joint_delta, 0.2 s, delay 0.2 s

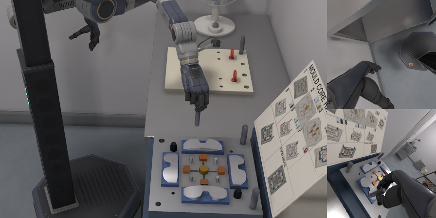R joints -19 82 98 114 -78 -48 -3, 314 -508 197, -1 -1 -100, -6 -100 1, 7, tips 16 35 124, 24 58 125, 6 57 125, -10 43 56, -22 42 51. L joints -11 -41 13 135 -1 -100 0, 116 258 63, -67 14 -73, -75 -9 66, 96, tips 15 12 123, 21 -106 124, 4 -106 125, -13 -107 122, -28 -104 102. Torso joints 690. Base. Camera -244 -1524 1087, 31 72 -62, 92 -39 1

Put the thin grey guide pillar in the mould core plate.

R672491482449460492563493t501512496i498493498m500493497r500500500l500500500 B500500500
